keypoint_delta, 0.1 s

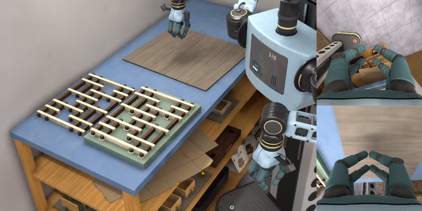R 38 966 1794, 0 100 1, 60 0 80, 1, tips 18 -10 127, 19 7 126, -19 8 126, -19 -7 126. L 252 966 915, -1 100 0, -88 -1 -47, 20, tips 19 18 131, 19 -18 131, -19 -18 131, -19 18 131. Base. Camera 1911, -3 60 80, 100 6 0

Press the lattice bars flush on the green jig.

R474502431488500482510501512t500492504i500511504m500511504r500489504 L500500500t500499500i500500500m500501500r500500500 B500500500
